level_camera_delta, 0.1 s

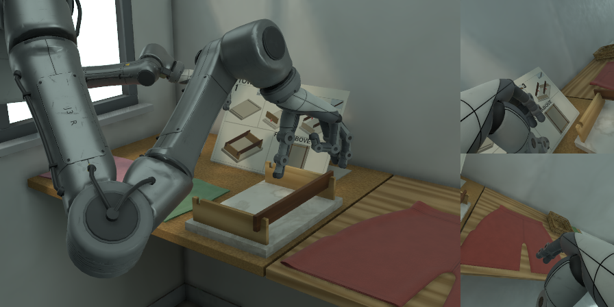R 126 348 935, 0 100 0, 91 0 40, 104, tips 9 -10 133, 26 112 135, 7 113 135, -11 44 72. L -40 440 1650, 41 90 -13, -88 35 -32, 24, tips 15 -31 134, 25 -71 136, 7 -71 135, -11 -43 71. Base. Camera 672, -1 33 94, 100 2 0

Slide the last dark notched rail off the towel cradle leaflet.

R500500500500500500500t500500500i500500500r500500500 L477490552502482494499t500500500i500501500m500500500r500499500 B500500500
